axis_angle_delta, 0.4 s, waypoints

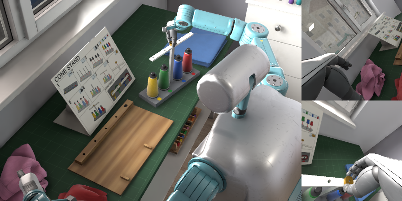R 620 -444 987, 0 0 -100, 76 -65 0, 19, tips 15 30 124, 24 64 125, 6 66 125. L 515 459 996, 34 -14 -93, -88 31 -36, 96, tips 15 12 123, 21 -106 124, 4 -106 125. Base. Camera -173 812 2034, 43 -59 -69, -81 -59 0

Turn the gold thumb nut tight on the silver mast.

right position: 0.0 0.0 0.0; rotation: 0.00 -0.01 -1.00 27.7; gripper: 2.3; thumb: 0.0 -0.1 0.0; index: 0.0 0.2 0.0; middle: 0.0 0.2 0.0
